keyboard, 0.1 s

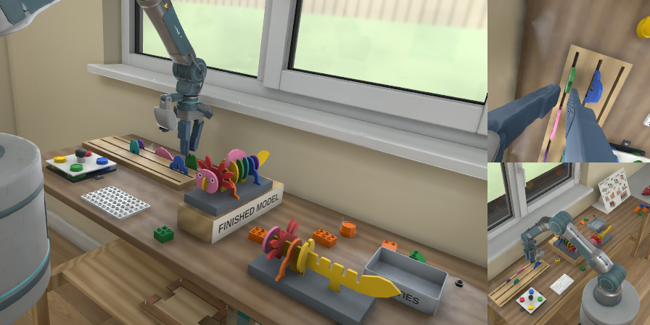R -141 408 1141, 0 100 0, -59 0 -81, 16. Base. Camera 481, 4 35 94, 100 -10 0

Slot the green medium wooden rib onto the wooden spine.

> f6 w1
